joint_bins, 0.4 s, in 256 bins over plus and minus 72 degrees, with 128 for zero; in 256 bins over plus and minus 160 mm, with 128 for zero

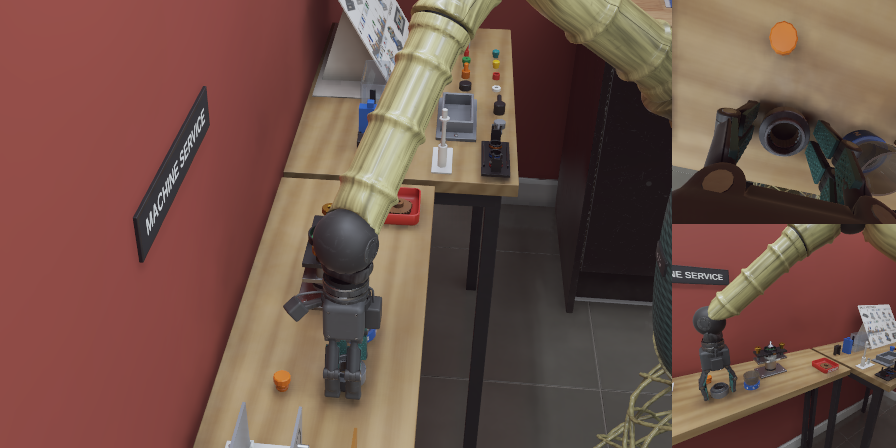R joints 132 -7 43 95 -37 -50 65, 670 189 24, 0 -2 -100, -5 -100 2, 71. Torso joints 498. Camera 585 1256 1002, 8 -83 -56, -100 -9 -1

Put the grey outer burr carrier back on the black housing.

128 128 128 128 128 128 128 110 128
